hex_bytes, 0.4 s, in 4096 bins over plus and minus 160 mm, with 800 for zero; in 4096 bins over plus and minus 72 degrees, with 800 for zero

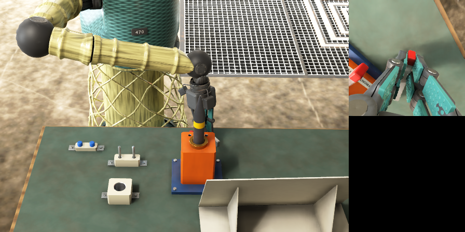R 104 1135 1351, 12 98 -17, 81 0 58, 11. Base. Camera 1201, 0 62 78, 100 0 0

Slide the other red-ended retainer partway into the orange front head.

7A476C73489F804B08FF4800800800
